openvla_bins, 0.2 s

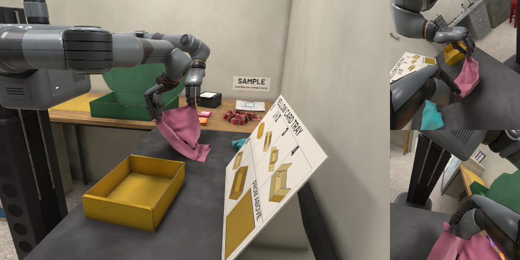R -147 -52 970, -2 94 35, -79 -22 57, 0, tips 16 36 124, 24 50 124, 6 52 125, -13 47 121. L -16 -116 1083, -1 93 36, 16 -35 92, 0, tips 16 -38 125, 24 -53 126, 6 -52 125, -13 -47 121. Base. Camera 444, 1 -93 -35

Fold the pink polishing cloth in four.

128 110 132 129 147 136 0 128 128 128 128 128 128 128 128 128 128 128 128 138 114 128 128 128 128 0 128 128 128 128 128 128 128 128 128 128 128 128 128 128 128
